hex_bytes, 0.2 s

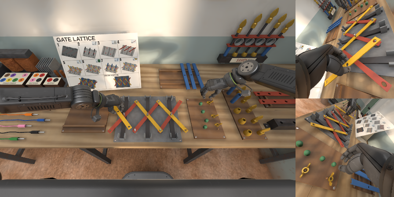R 303 516 373, 0 100 0, -98 0 18, 16, tips 13 25 104, 20 54 106, 5 54 105, -8 34 55, -18 33 50. L -145 532 298, -1 100 0, -81 -1 -58, 14, tips 13 -26 104, 19 -52 105, 5 -52 105, -8 -35 47, -18 -34 43. Base. Head 0 55. Camera 599, 0 82 57, 100 0 0

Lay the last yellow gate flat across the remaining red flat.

800800800800800800CD180080080080080080080080080080080080080080080084679A84C8038007F9FFF800800800800800800800800800800800800800800800800800800800800
